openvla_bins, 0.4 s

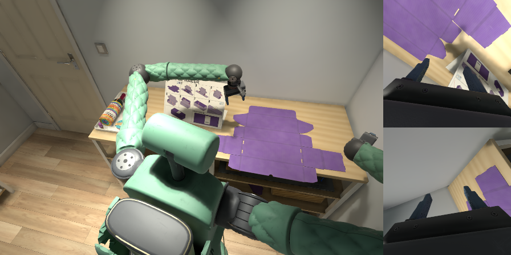R 768 70 956, 71 -8 70, -30 86 41, 78. L 254 -157 1260, 21 56 81, -96 27 6, 83. Base. Camera 1902, -7 -67 -74

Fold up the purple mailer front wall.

98 138 125 140 95 48 151 139 152 125 129 112 96 172 128 128 128
